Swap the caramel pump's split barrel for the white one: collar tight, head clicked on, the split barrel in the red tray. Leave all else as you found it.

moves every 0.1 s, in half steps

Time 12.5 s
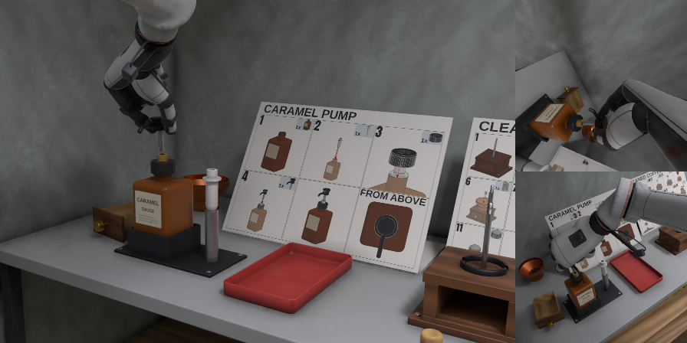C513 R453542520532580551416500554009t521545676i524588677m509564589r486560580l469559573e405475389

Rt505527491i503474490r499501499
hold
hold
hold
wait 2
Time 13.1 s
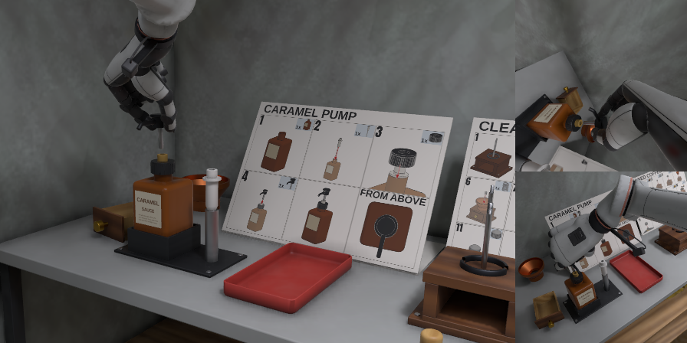C513 R453542520532580551416500554009t521545676i524588677m509564589r485561579l469559572e405475389

R500498498
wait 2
R520498486
R539498472500500502500
R556498461499500504500
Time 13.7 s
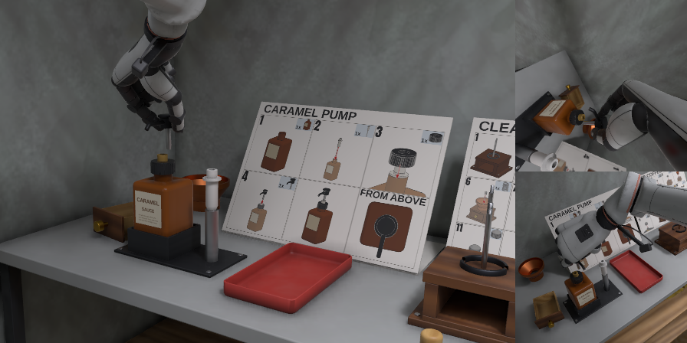C513 R459541516531580551416499554009t521545676i524588677m509564589r485561579l469559572e405475389

R567500456497500503500
R572500453497502503500
R570500454497502503500
R555506463497500503500
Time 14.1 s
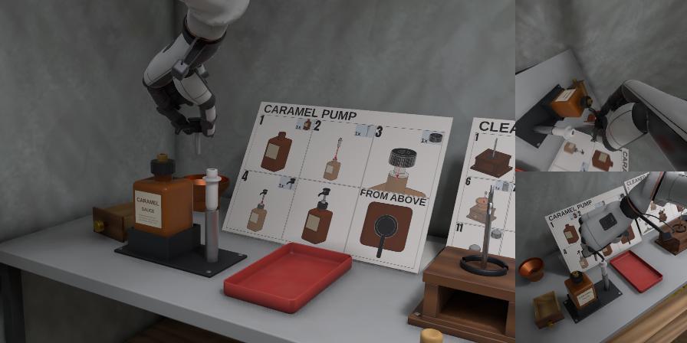C513 R473542506529581551416496554009t521545676i524587677m509564589r485561579l469559572e407475393

R539510474497500503500
R524518483t506527491
R512522490
R505518495
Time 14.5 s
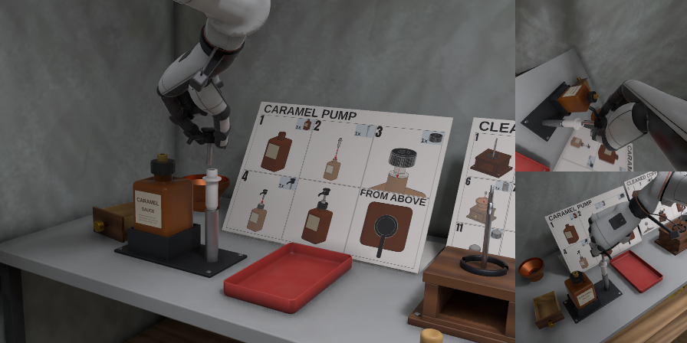C513 R477545504528582550416496554009t523545676i524587677m509564589r485561579l469559572e410475395

hold
hold
hold
Rt502527491i503474490
hold
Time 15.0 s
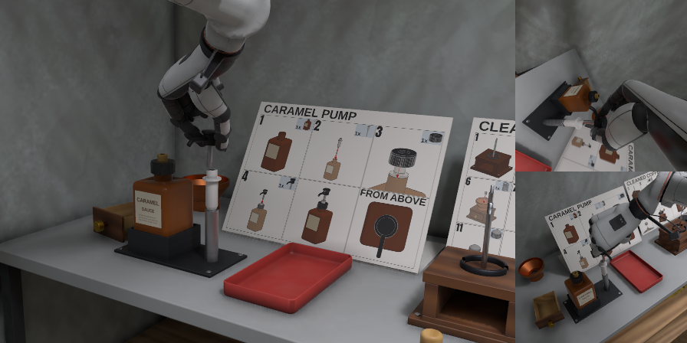C513 R478546503528582550416496554009t524545676i523587677m509564589r485561579l469559572e410475395

hold
R502502502
R501504506
R502504509
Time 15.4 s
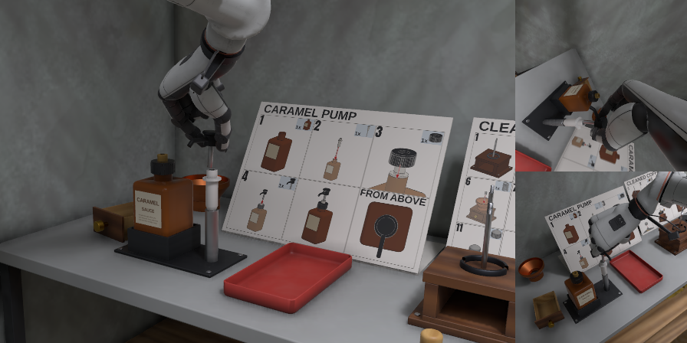C513 R478547504528582549416496554009t524545676i523587677m509564589r485561579l469559572e411475396

R502504509
R501510504
R498516500
R498512498
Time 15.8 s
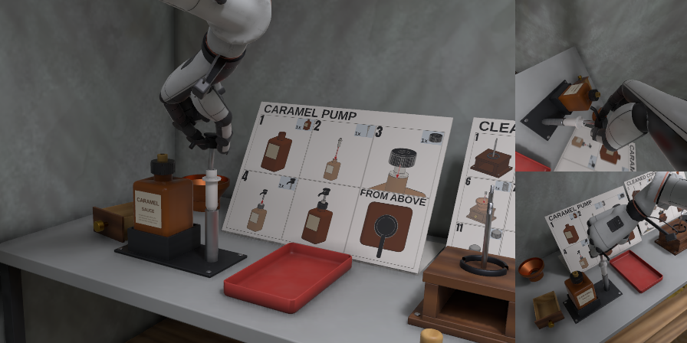C513 R478548505528582550416496554009t523545676i522587677m509564589r485561579l469559572e411475396

hold
hold
R500500500
R500490500
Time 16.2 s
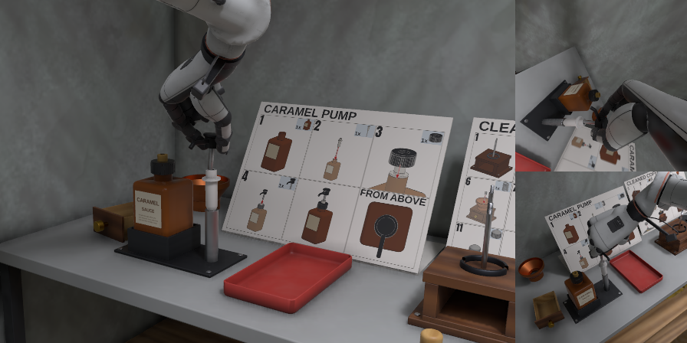C513 R478548505528582550416496554009t523545676i522587677m509564589r485561579l469559572e411475396

R500488500
Rt501527491
R500496498
hold
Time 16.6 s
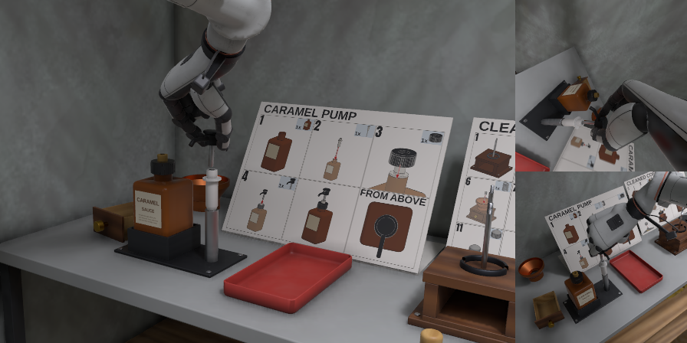C513 R478547505528582550416496554009t522545676i522587677m509564589r485561579l469559572e411475396

hold
hold
R499502496
R499506494
R499512496
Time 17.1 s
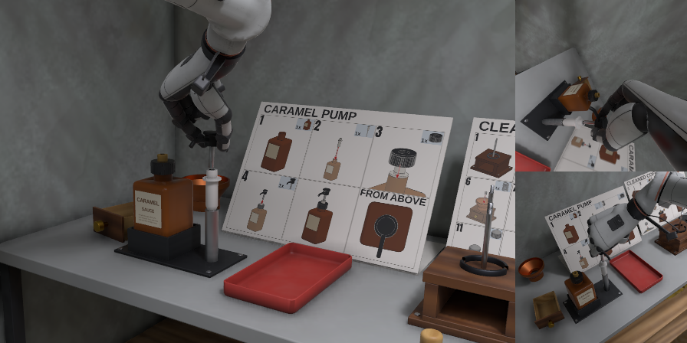C513 R478547505528582549416496554009t522545676i522587677m509564589r485561579l469559572e411475396

R500514498
R500510500
hold
hold
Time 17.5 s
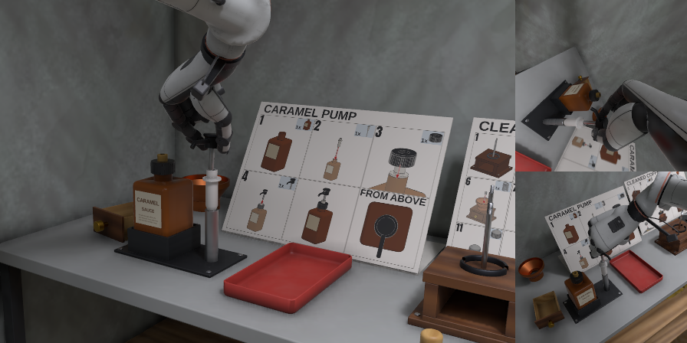C513 R478548505528582550416496554009t520545676i522588677m509564589r485561579l469559572e411475396

R500498498
R500488498
R500486500
R500490500
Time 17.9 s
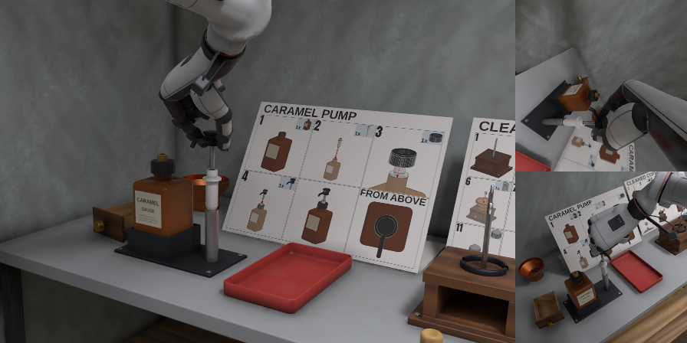C513 R478547505528582550416496554009t521545676i522587677m509564589r485561579l469559572e411475396

R500496500
hold
hold
hold
R500504498
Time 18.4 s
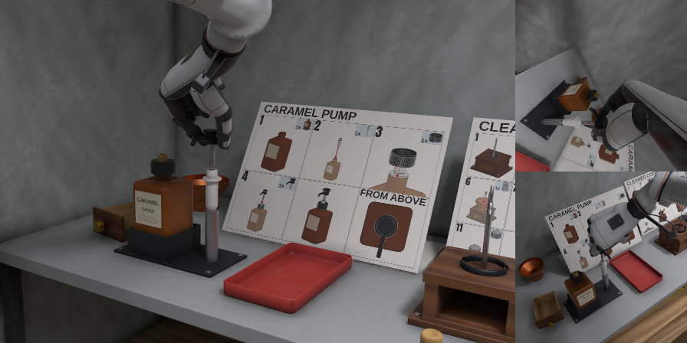C513 R478546505528582550416496554009t521545676i522587677m509564589r485561579l469559572e411475396

R500510498
R500514498
R500516500
hold
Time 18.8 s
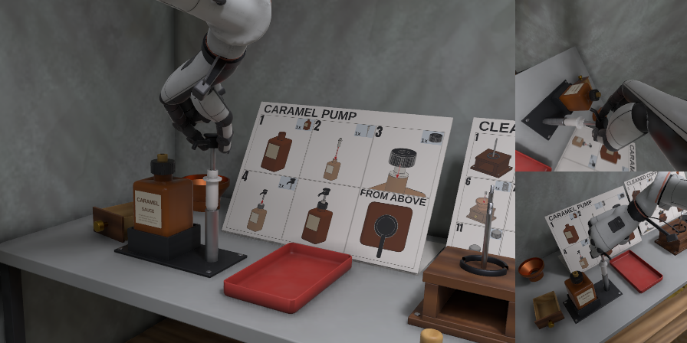C513 R478548505528582550416496554009t519546676i522588677m509564589r485561579l469559572e411475396

Rt506526491
hold
hold
R500498498
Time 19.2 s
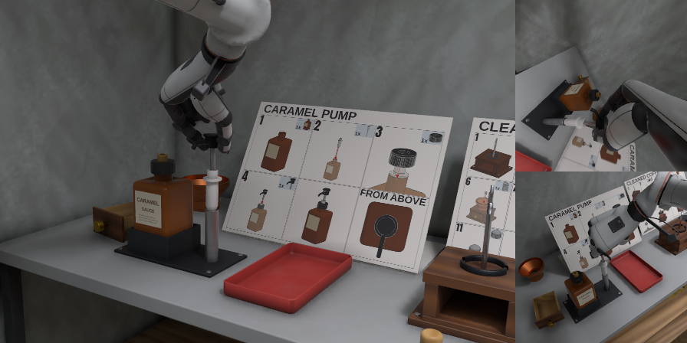C513 R478548505528582550416496554009t519546676i522588677m509564589r485561579l469559572e411475396

R500488498
R500488500
R500490500
hold
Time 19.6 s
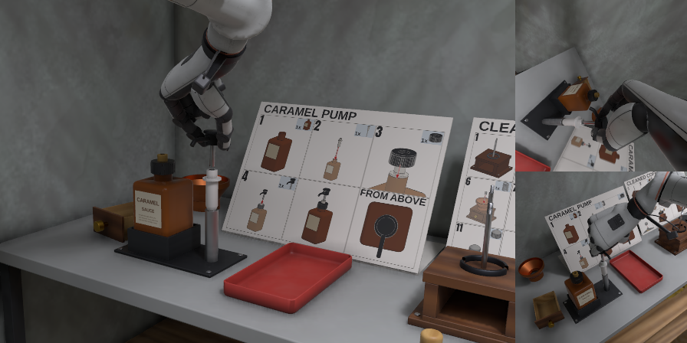C513 R478546505528582550416496554009t522545676i523587677m509564589r485561579l469559572e411475396

hold
hold
R498504498
R498508498
R498512498
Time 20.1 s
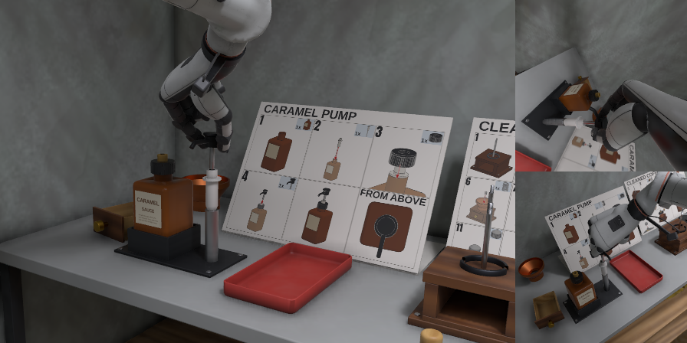C513 R478548505528582549416496554009t522545676i523587677m509564589r485561579l469559572e411475396

R500514498
R500512498
hold
hold
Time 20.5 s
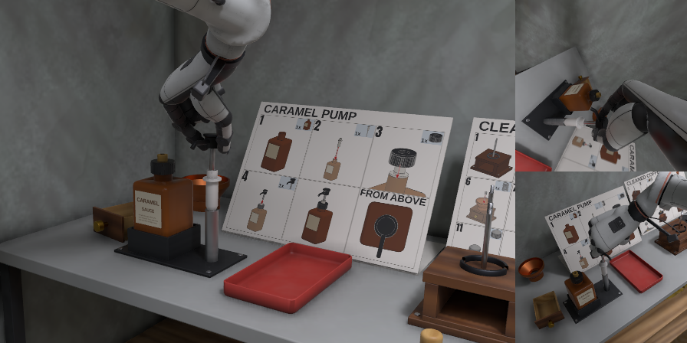C513 R478548504528582550416496554009t520546676i522588677m509564589r485561579l469559572e411475396

R500498500
R500488500
R500488500
R500490500
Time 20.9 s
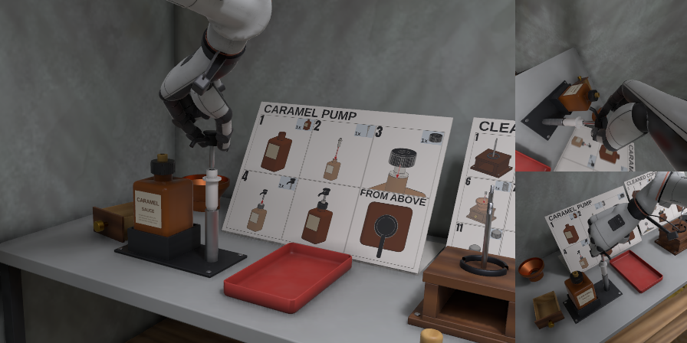C513 R478547505528582549416496554009t522545676i523587677m509564589r485561579l469559572e411475396

hold
hold
hold
R500502502
R499504504
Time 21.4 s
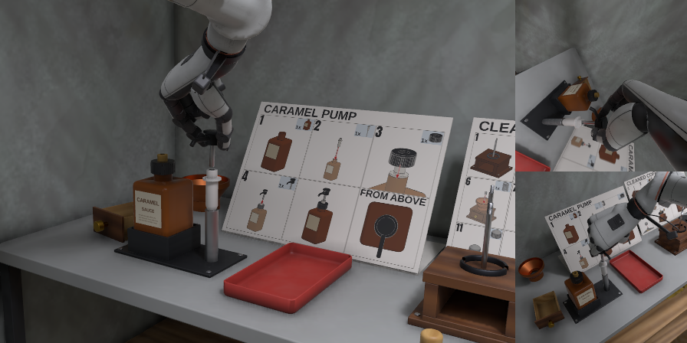C513 R478547505528582549416496554009t522545676i523587677m509564589r485561579l469559572e411475396

R501504506
R499506504
R500512502
R500514500
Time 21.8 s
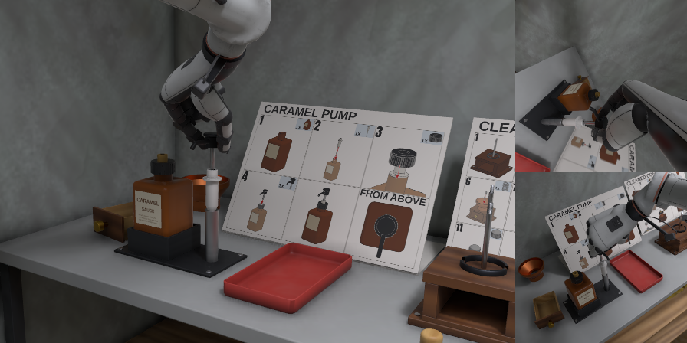C513 R478548506528582550416496554009t521545676i522587677m509564589r485561579l469559572e412475397

R500512498
hold
hold
hold
R502500498
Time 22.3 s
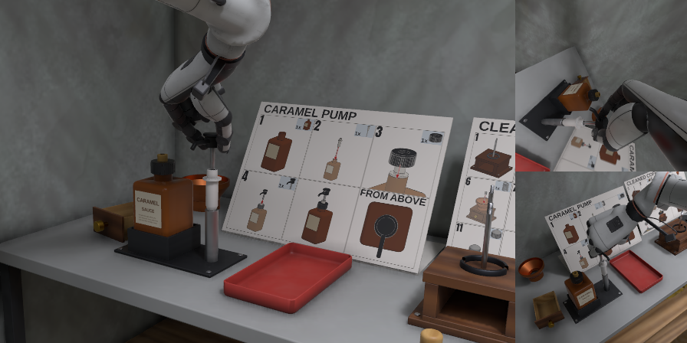C513 R478548506528582550416496554009t521545676i522588677m509564589r485561579l469559572e412475397

R500490498
R500488500
hold
hold
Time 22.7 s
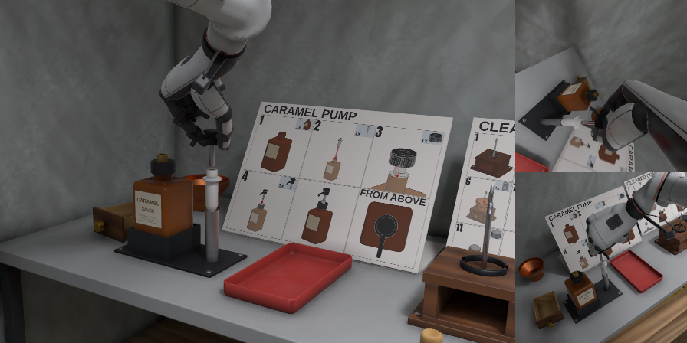C513 R478547506528582549416496554009t522545676i523587677m509564589r485561579l469559572e412475396

R500498498
hold
hold
Ri504473489
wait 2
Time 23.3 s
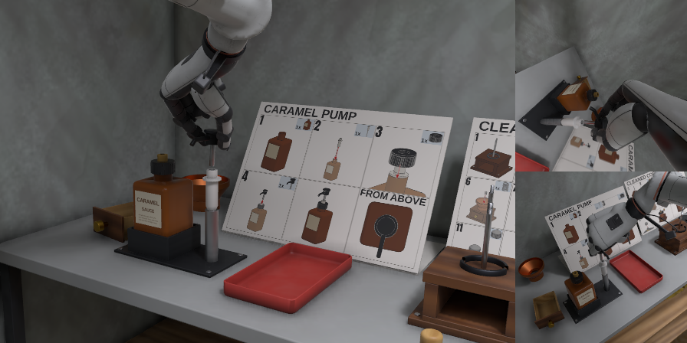C513 R478547506528582550416496554009t522545676i522587677m509564589r485561579l469559572e412475396

R499500496
R497502493
R498504491
R497506493
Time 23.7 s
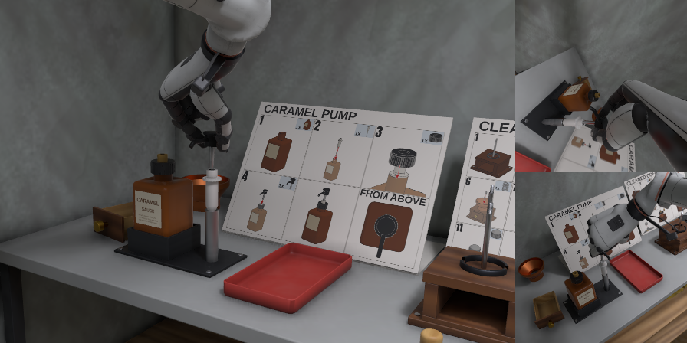C513 R478547505528582550416496554009t522545676i522587677m509564589r485561579l469559572e411475396

R499510496
R498512498
R500510498
R500510500
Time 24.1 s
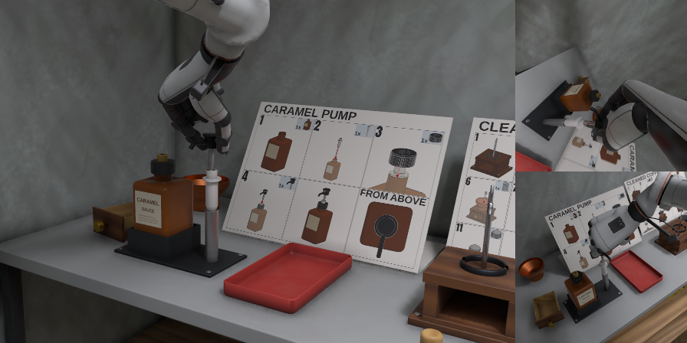C513 R478548504528582550416496554009t521545676i522587677m509564589r485561579l469559572e411475396

hold
hold
R500498498
R500488498
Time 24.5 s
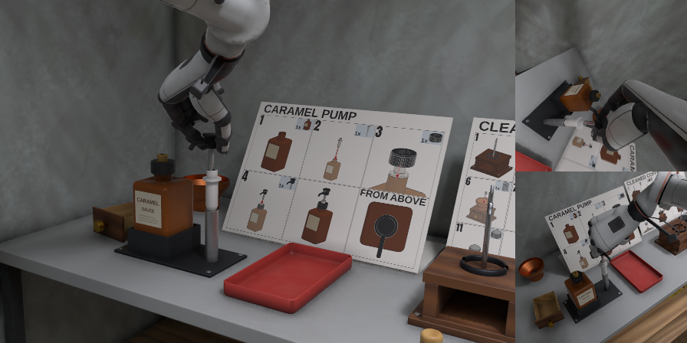C513 R478548504528582550416496554009t522545676i522587677m509564589r485561579l469559572e411475396

R500486500
hold
R500496500
hold
hold
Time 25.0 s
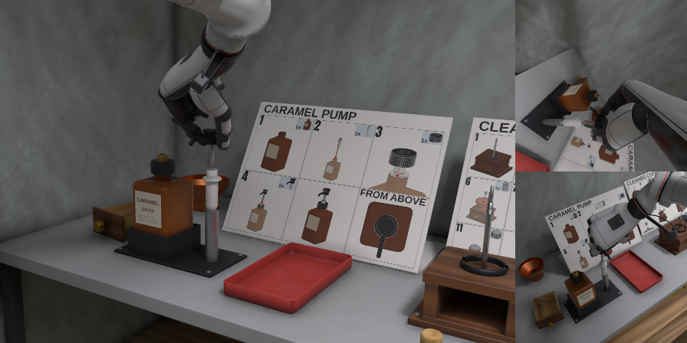C513 R478546505528582550416496554009t522545676i522587677m509564589r485561579l469559572e411475396

hold
R500502502
R501504504
R503506505
R502508502
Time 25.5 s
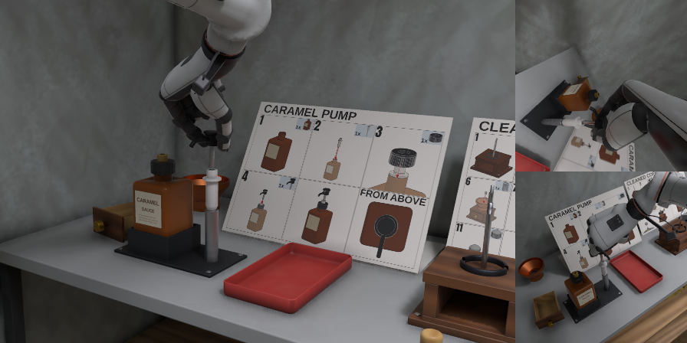C513 R478547505528582549416496554009t522545676i522587677m509564589r485561579l469559572e411475396

R500512500
R498514498t502526491
R500508498
hold
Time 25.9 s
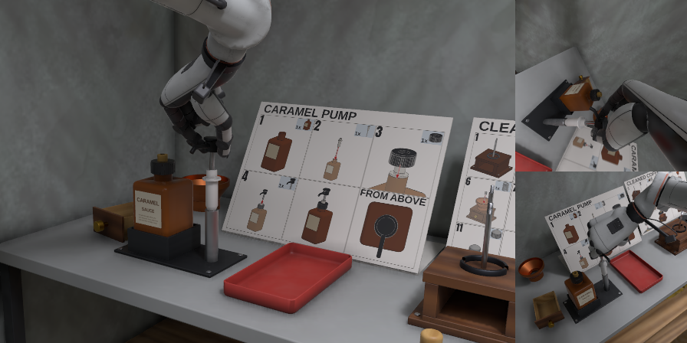C513 R478550506528582549416496554009t522545676i522587677m509564589r485561579l469559572e412475397

hold
hold
R498502498t502525492i504475491
R498504500t501519495i503481494
R500504500t500506498i501493498
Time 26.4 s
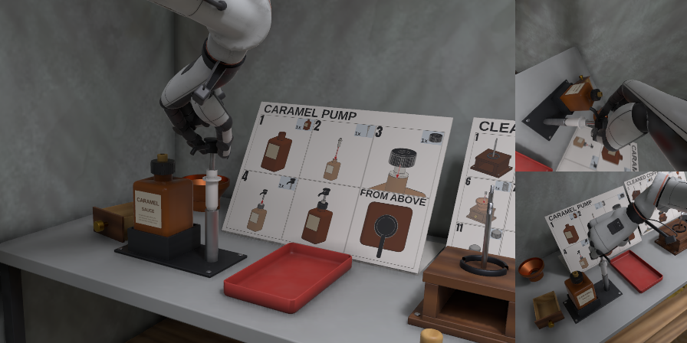C513 R478550506528582550416496554009t522545676i522587677m509564589r485561579l469559572e412475397

Rt500499500i500501500
Ri500501500
Rt501499500i500502500
Rt500498500i500502500
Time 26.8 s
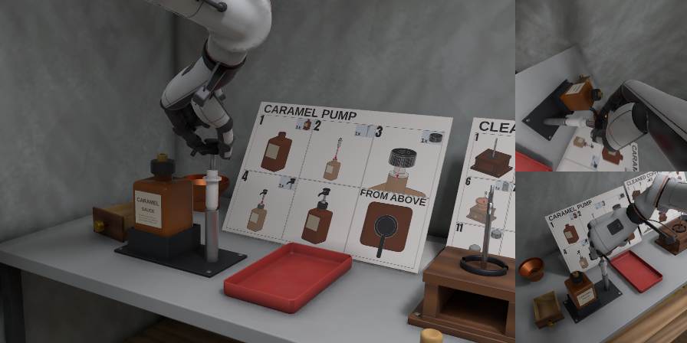C513 R478551506528582550416496554013t522542676i522590677m509564589r485561579l469559572e412475397

Rt500493500i500506500m500499502r500499502l500499502
Rt500488500i500513500m500501505r501496504l500500504
Ri500510501m500500507r500498508l500499505
Rt500494500m499500508r500499506l502496505
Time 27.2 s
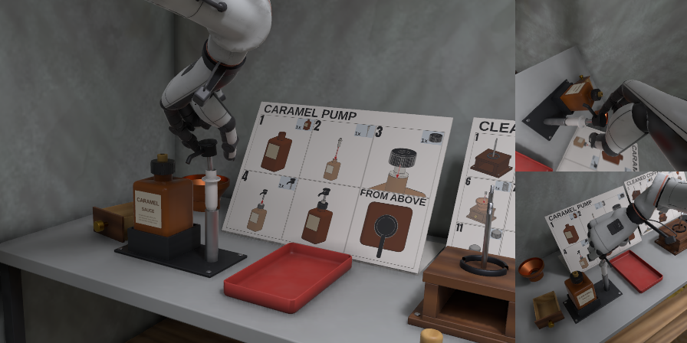C513 R478551506528582550416496554030t522531676i522601677m509564594r486557584l468559576e412475397

Ri500502500m499499508r500500504l502497505
Rm500499507r500500503l501499505
Rm500498506r500500503
Ri499500500m500500502r500500503l500500503
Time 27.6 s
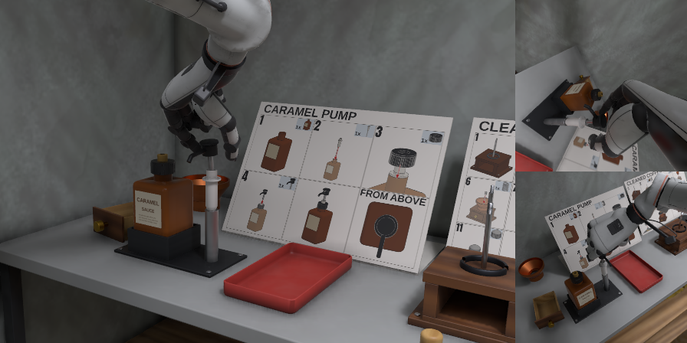C513 R478551506528582550416496554032t521529676i522604678m509562604r486557590l470556583e412475397

Rm500500501r500500503
Rm500500501r500500503
hold
hold
R491476486498506500500t500499500i500501500
